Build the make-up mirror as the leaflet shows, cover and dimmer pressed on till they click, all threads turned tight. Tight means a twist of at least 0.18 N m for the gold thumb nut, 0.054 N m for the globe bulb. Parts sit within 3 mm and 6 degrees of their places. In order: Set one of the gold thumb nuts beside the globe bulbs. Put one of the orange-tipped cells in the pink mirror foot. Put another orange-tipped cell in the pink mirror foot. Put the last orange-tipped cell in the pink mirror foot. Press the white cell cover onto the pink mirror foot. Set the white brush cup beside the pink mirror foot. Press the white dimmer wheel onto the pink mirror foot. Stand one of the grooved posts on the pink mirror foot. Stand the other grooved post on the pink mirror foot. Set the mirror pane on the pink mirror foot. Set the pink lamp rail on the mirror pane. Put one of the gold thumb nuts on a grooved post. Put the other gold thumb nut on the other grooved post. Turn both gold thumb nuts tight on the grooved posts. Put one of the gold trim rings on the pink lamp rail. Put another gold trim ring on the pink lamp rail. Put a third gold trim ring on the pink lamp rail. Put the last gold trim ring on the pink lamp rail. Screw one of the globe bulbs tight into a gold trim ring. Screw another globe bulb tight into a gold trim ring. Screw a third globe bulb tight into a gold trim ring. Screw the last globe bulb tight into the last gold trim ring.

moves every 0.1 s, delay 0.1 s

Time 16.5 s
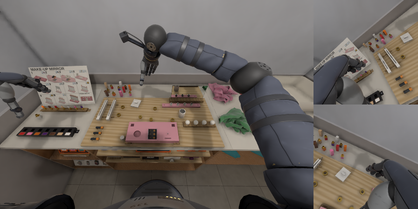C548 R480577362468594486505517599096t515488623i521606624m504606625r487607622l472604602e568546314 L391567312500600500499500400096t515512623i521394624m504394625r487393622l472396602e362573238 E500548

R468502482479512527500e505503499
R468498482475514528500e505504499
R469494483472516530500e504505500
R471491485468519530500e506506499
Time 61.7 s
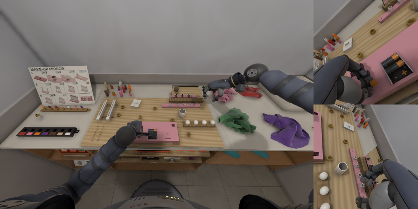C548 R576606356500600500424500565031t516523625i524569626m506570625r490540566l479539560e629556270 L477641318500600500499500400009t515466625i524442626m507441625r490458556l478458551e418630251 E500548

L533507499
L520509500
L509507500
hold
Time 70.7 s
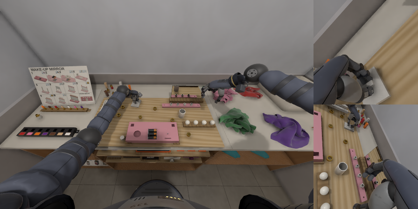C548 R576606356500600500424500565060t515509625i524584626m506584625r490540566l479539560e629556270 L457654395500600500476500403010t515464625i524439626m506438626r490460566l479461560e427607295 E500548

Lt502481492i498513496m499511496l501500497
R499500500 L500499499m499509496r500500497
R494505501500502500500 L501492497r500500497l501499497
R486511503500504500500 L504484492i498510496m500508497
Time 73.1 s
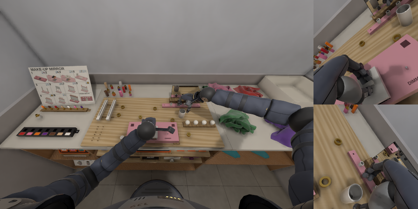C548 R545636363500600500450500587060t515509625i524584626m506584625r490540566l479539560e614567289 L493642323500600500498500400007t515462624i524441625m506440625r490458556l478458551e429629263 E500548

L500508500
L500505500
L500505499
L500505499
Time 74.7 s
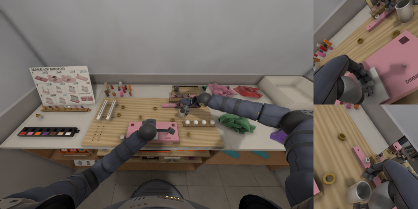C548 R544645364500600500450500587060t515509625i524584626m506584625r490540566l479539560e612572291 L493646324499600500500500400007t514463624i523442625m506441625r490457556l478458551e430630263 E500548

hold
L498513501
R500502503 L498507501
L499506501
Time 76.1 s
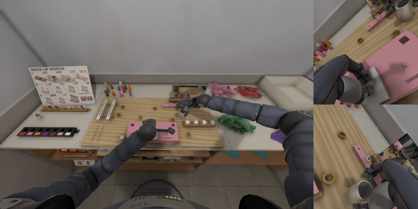C548 R544647364500600500450500587060t515509625i524584626m506584625r490540566l479539560e611573291 L493646324499600499500499400007t515463624i523442625m506441625r490457556l478458551e430630262 E500548

Ri500489500 Lt500502500i500498500m500499500
R500501501t500505499i499497499m500497499 Lt500503500i500497500m500497500
Rt500512497i499495498m500495498r500500498l500500498 Lt500504500i500495500m500496500
Rt501520495i499492498m500491497r500500497l501500497 Lt500509500i500492500m500493500r500501502l500501501
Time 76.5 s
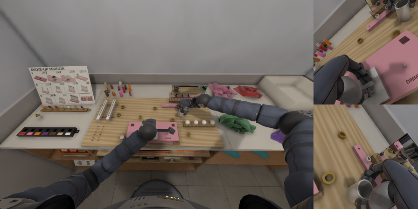C548 R544647364500600500450500587040t515520624i524574625m506575625r490540566l479539559e611573291 L493646324499600499500499400010t514465624i523441625m506439625r490457556l478458551e430630262 E500548

Rt501519495i499491498m499490497 Lt501510501i500490501m500496500r500500504l500500503
Rt501519495i499490498m499488497r500500497l501501497 Lt501511501i501490501m500496500r500502505l500501503
Rr500500497 Lt501510502i501490502m500497501r500501503l501503504
Rl500500498 Lt501510501i501491502r500500502l501502504
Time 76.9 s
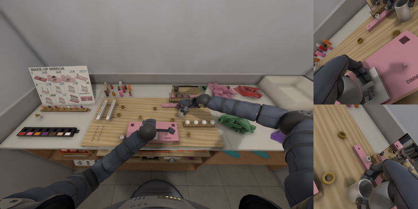C548 R544647364500600500450500587036t515522624i524573625m506574625r491540562l479540556e611573290 L493646324499600499500499400020t515470623i523436624m506434624r490459561l478459554e430630262 E500548

Rr500500497l500500498 L499499500t500509501i501491502r500500502l501501503
L498488500t500508501m500498501r500500502
Rr499501497l500501498 L488478506500503500500t500497500i500499500m500501500r500501504l500500502e490494511
L470474513500509500500t501485497i499509498m500506498r500501501l500499500
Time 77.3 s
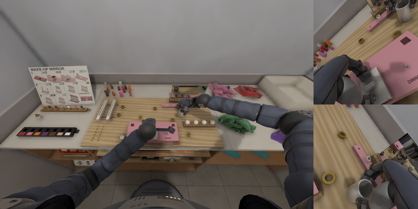C548 R544647363500600500450500587036t515522624i524573625m506574625r491540559l479540553e611573290 L492642323498600499500499400034t515479624i524427626m506432626r490459563l479461558e430630262 E500548

L455475518500514500500t500495500i500505500m500501500r500501502l500500501
Rr500501499l500501499 L448476520500516499500t500496500i500502500m500502500
L446477522500516499500t500491498i500504499m500504499r500500498l501500499
L446478522500516499500t499502500i500501500m500498500r500500501l500500501
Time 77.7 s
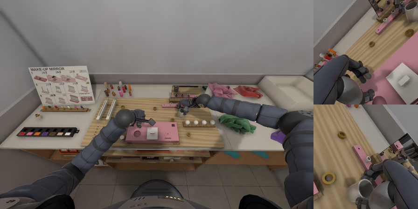C548 R544647364500600500450500587036t515522624i524573625m506574625r490541557l478541552e612573290 L473632331498600499480499402020t516470624i524434625m506436625r490460566l478461559e415624266 E500548

R499496499r500501499 L446478522500516499500t499505501r500500501l500500501
R497488498500501500500 L446478522500517499500i500498501m500496501
R485481493500502500500 L446478521500517499500
R468479484499503500500e493496508 L446478521500516499500
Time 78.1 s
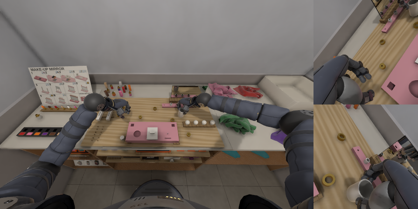C548 R543644363500600500451500587036t515522624i524573625m506574625r490542556l478541551e612572290 L450623341499600499456499410023t515472624i524434625m506434625r490460566l478461560e395613266 E500548

R454479476500504500500e487498513 L447478521500516500500
R449479473500505500500e482500516 L447478522500517500500
R447482472500506500500 L448479521500516499500
R447485472500506500500 L451480520500515499500
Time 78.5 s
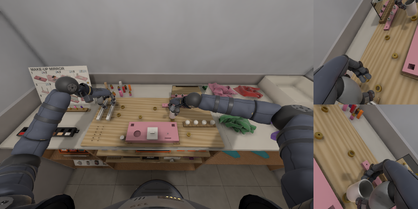C548 R524635353500600500457500590036t515522624i524573625m506574625r490542556l478541551e607571295 L427613351500600499436499423024t515472624i524434626m506434625r490460566l478461560e384601268 E500548

R446490471500505500500 L460484516501513500500
R445493471500505500500e457508523 L470488512501510500500
R445496471499505500500e451508522 L482493507500506500500
R446497472500505500500e447509519 L493497503
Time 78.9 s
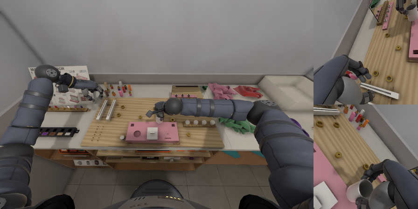C548 R500631341500600500464500593036t515522624i524573625m506574625r490542556l478541551e592575304 L411606357501600500424501435024t515472624i524434626m506434625r490460566l478461560e381593273 E500548

R449500473500505500500
R454502474500505500500
R459505478500504500500
R464508481500503500500t500519496r500501500
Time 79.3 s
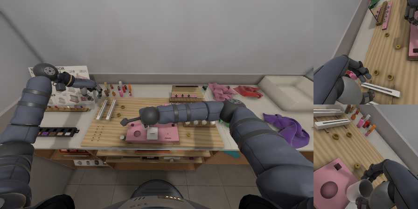C548 R479631329500600500471500596036t515522624i524573625m506574625r490542556l478541551e570579310 L410606357501600500423500436024t515472624i524434626m506434625r490460566l478461560e382592274 E500548

R473511486500502500500e470507500
R485513491500502500500
R494511496
hold
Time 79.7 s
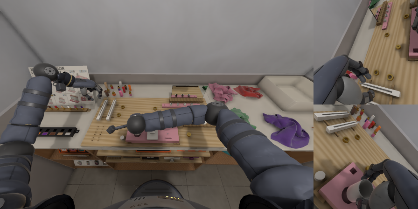C548 R469636324500600500475500597036t514522624i524572625m506573625r490543556l478541551e557583310 L410606357501600500423500436024t515472624i524434626m506434625r490460566l478461560e382592274 E500548

R500501500t501518496i499492499m501490497
hold
Ri499493499
Rt501517497
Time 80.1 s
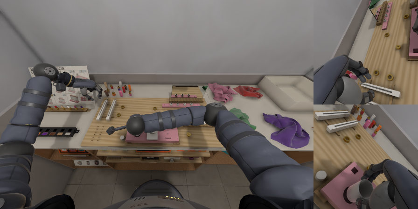C548 R469637324500600500475500597037t514521624i524572625m507574625r490543556l478541551e556584310 L410606357500600500423500436024t515472624i524434626m506434625r490460566l478461560e382592274 E500548

Rt501515497i499494499m500491498
R501499499
Rt501514497i499495499m499492498
R500499499t501512497i499496499m499493498
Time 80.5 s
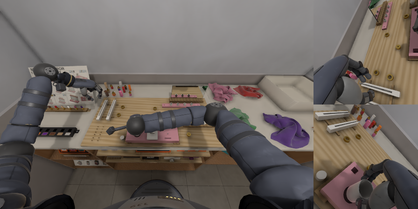C548 R469636324500600500475500597037t514521624i524572625m507574625r490543556l478541551e556584310 L410606357500600500423500436024t515472624i524434626m506434625r490460566l478461560e382592274 E500548

Rt501511498
Rt501512498
Rt501517496i499493499m500490497
R499501499t502520496i499492499m500489497
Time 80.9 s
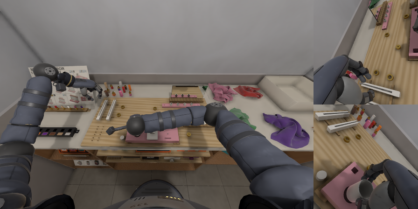C548 R469636324500600500475500597037t515521624i523572625m506574625r490543556l478541551e556584310 L410606357500600500423500436024t515472624i524434626m506434625r490460566l478461560e382592274 E500548

R498501497501500499500t502520495i499491498
R498501496
R498501497501500499500t501517496i499492498
R499503498i499493499m500490497
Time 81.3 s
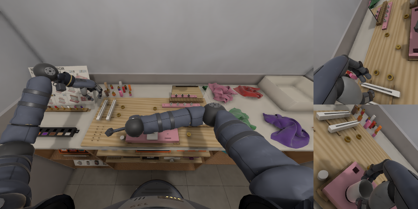C548 R468637323501600501475499597037t515521624i523572625m506573625r490543556l478541551e555585310 L410606357501600500423500436024t515472624i524434626m506434625r490460566l478461560e382592274 E500548

R500505500t501516496
R500505500t501516497
R500505500
hold
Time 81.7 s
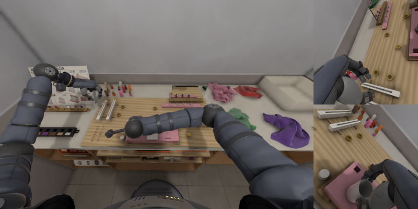C548 R468639323501600501475499597037t515521624i523572625m506573625r490543556l478541551e554585309 L410606357500600500423500436024t515472624i524434626m506434625r490460566l478461560e382592274 E500548

Rt501515497i500494499m500491498
Rt501514497i500495499m500492498
Rt501513497
Rt501512498i499496499
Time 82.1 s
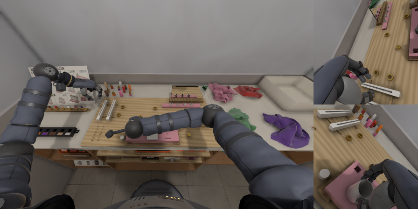C548 R468639323501600501475499597037t515521624i524572625m506573625r490543556l478541551e554586309 L410606357500600500423500436024t515472624i524434626m506434625r490460566l478461560e382592274 E500548

R501502500t500511498m500493498
R501504500t500513498i499495499m500492498
R500505500t501514497i499494499m500491498
R500505499t501516497i499493499m500490497
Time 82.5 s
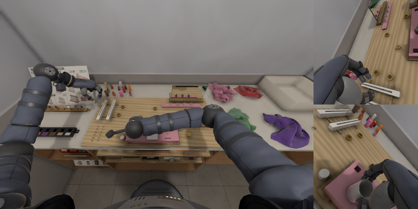C548 R468640323501600501475499597037t514521624i524573625m506574625r490543556l478541551e554586309 L410606357500600500423500436024t515472624i524434626m506434625r490460566l478461560e382592274 E500548

hold
Ri499492499m500489497
hold
hold
R500497498
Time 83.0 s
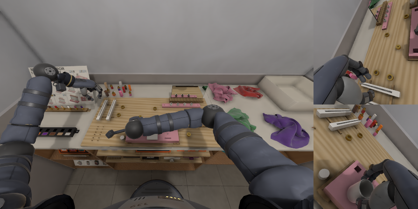C548 R468640323501600501475499597037t514522624i523573625m506574625r490543556l478541551e554586309 L410606357500600500423500436024t515472624i524434626m506434625r490460566l478461560e382592274 E500548

R500490498
R500488499t501514497i500494499m500491497
R500489500t501512498i500496499m500493498 L500499499
R501492500t501510498i500497499m500494498
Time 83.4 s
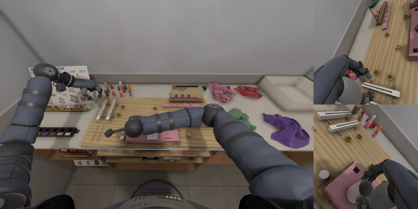C548 R468636323501600501475499597037t515521624i524572625m506573625r490543556l478541551e554585309 L410606357501600500423500436024t515472624i524434626m506434625r490460566l478461560e382592274 E500548

R500493500t501509498i499498499
hold
Rt501512498i499496500m500493498
Rt501518496i499493499m500490497
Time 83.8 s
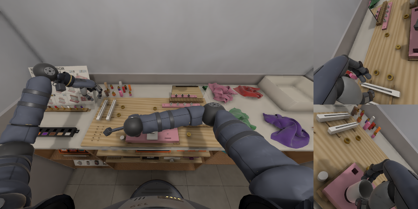C548 R468634323501600501475499597038t515520624i524573625m506573625r490543556l478541551e554584310 L410606357500600500423500436024t515472624i524434626m506434625r490460566l478461560e382592274 E500548

Rt501522495i499491499m500488497
R501500500t501521495i499491498
R501505501t501519496m500489497e502500500
R502510501501500501500t501516497i499493499m500490497e503502499
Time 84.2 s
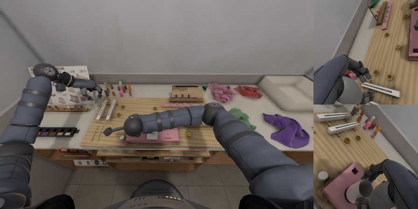C548 R468634323501600501475499597036t515521624i524572625m506573625r490543556l478541551e554584310 L410606357500600500423500436024t515472624i524434626m506434625r490460566l478461560e382592274 E500548

R502510500t501514497i499495499m500492497e503503499
R501507500500500501500t500513498m500493498
R500505500t500511498i500497499
R500504500t500510498
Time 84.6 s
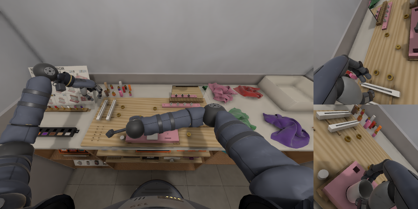C548 R468638323500600502475498597037t515520624i523572625m506573625r490543556l478541551e555585309 L410606357500600500423500436024t515472624i524434626m506434625r490460566l478461560e381592274 E500548

R500503500m501494498
Rt500513498i499496500m500493498
Rt501516497i499494499m500491497
Rt501518496i499493499m500490497
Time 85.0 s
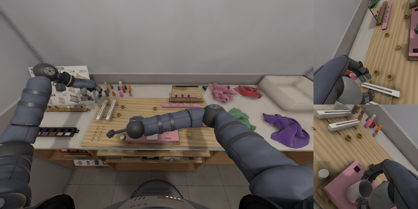C548 R468639323500600502475498597037t515521624i524572625m506573625r490543556l478541551e555586309 L410606357500600500423500436024t515472624i524434626m506434625r490460566l478461560e382592274 E500548

Rt501515497i499494499m500491498
R500501500t500514497i499495499m500492498
R500503500t500513498
R500505499t500512498i499496499m500493498
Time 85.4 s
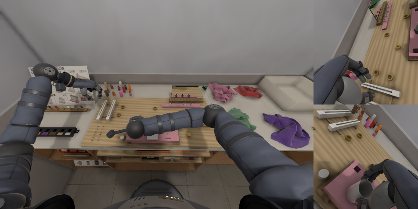C548 R468640323500600502475498597037t515521624i524572625m506573625r490543556l478541551e555586309 L410606357500600500423500436024t515472624i524434626m506434625r490460566l478461560e382592274 E500548

R500505499t501511498
R500505499
Rt501513497i500494499m500490497
Rt502517497i499492499m500489497
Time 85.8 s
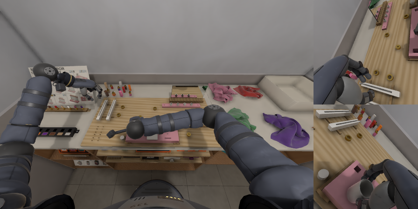C548 R468640324500600502475498597037t515521624i524573625m506574625r490543556l478541551e555586309 L410606357500600500423500436024t515472624i524434626m506434625r490460566l478461560e381592274 E500548

Rt502519496i499491498m500487496
R501502498i499490498
R501496498t502518496i499491498
R500489498t502517496m500488496
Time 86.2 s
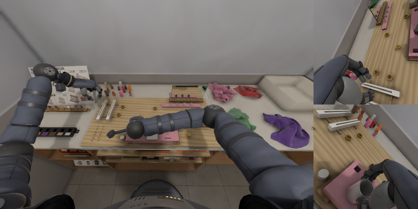C548 R468640323500600502475498597036t515522624i524572625m506574625r490543556l478541551e555586309 L410606357500600500423500436024t515472624i524434626m506434625r490460566l478461560e381592274 E500548

R500487499t501516497i499493499m500489497
R500489500t501515497i499494499m500490497
R500492500t501514497m500491497
R500493500t501514497i499495499
